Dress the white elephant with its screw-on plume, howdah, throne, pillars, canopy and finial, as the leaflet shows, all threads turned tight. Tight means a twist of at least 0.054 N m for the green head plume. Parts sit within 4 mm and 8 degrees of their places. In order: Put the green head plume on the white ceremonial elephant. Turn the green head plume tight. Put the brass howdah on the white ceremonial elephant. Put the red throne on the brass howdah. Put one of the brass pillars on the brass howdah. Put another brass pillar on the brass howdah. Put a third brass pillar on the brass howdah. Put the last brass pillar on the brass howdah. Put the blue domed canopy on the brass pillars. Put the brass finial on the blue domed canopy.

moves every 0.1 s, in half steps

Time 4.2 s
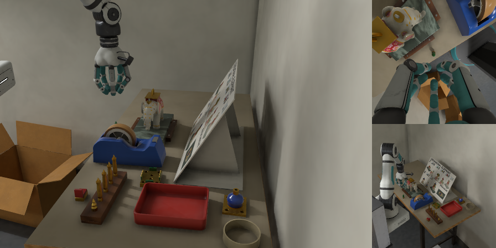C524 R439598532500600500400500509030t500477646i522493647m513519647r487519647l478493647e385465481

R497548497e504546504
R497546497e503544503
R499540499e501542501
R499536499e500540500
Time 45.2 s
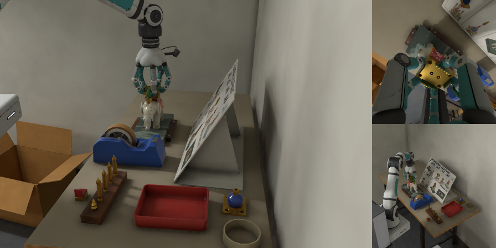C524 R472599542501600501458501409064t500460647i533489646m525534646r478531646l464488646e396499484

R497506497
R499506499
R499506499
R499506499
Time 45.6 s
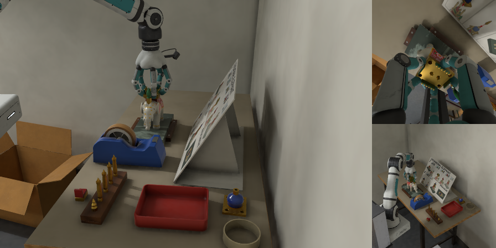C524 R472601542501600501458501409064t500460647i533489646m525534646r478531646l464488646e397499484

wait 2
Rt500507498i493502498m495492498r505498499l505499499
Rt500501500i499500500m500500501r500500501l501500500
R497498497t500499500i501500500m500501500r500501500l499500500
hold
Rt500499500i501500500m500500499r500501500l499499500
Rm501500500r500501500l499499500
R500496497t500495500i505498500m503504500r497505500l495498500
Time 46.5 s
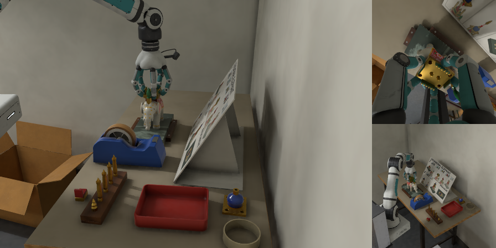C524 R472601542501600501458501409069t500457647i535489646m527536646r477532646l462488646e397499484

R499494499t500495499i509497500r496506500l495498500
Ri507498500m502503500r497504500l495498500
Rt500500499m500501500
Rt500501500m499499500
Rm499498500
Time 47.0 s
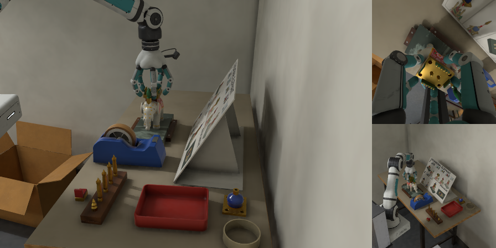C524 R472601542501600501458501409078t500454646i543486646m528539646r473537646l457486646e397499484

R500494497i499500500m499499500r501499500l501500500
R499476496t500504500i496501500m498497500r503496500l504501500
R496454493501498499500t500507500i492502500m496494500r505493500l508502500
R491434478503492497500t500510500i490503500m494492500r506492500l510503500
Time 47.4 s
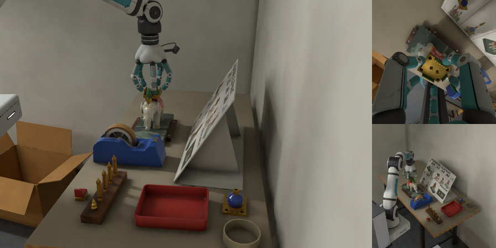C524 R472594541501600501460502408066t500459646i538488646m525535646r477532646l462487646e395497483

R483426458503488494500t500510500i489503500m493491500r506491500l510504500
R475434433505484490500t500511500i489504500m493491500r507491500l510504500
R467452413507484488500t500511500i489504500m493490500r507490500l511504500
R464470403508484485500t500511500i490503500m493490500r506491500l511503500
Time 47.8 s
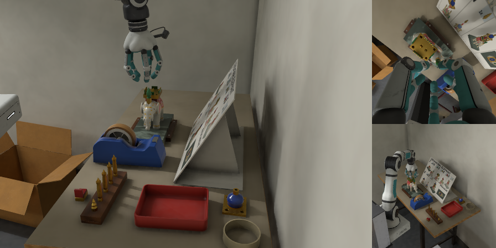C524 R466582525510599507471509405039t500473646i525492647m517524647r485521647l474492647e383486470

R462484401506482480500t500504500i496501500m496494500r503496500l504501500
R462494401505480476500t500504500i496501500m497496500r502497500l504501500
R462500401502480476500t500501500i498501499m499498499r502498499l502501499
R462506401501480477500t500505498i493503497m496494497r505494497l507502497
